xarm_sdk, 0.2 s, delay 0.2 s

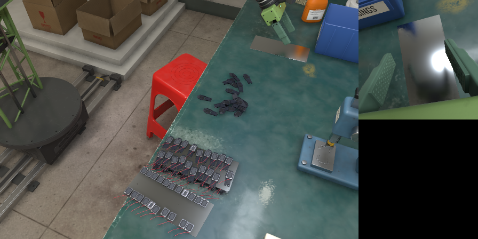R 1175 143 58, 66 -11 -74, -17 -99 0, 76. Base. Camera 1021 -875 695, -16 63 -76, 97 25 0
arm.set_servo_cartesian([1174.6, 143.2, 58.1, -179.9, -42.2, -9.7])
arm.set_gripper_position(619)
base.move(0.0, 0.0, 0.0)

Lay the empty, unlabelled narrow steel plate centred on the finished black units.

arm.set_servo_cartesian([1182.6, 138.2, 20.7, -179.9, -42.1, -9.7])
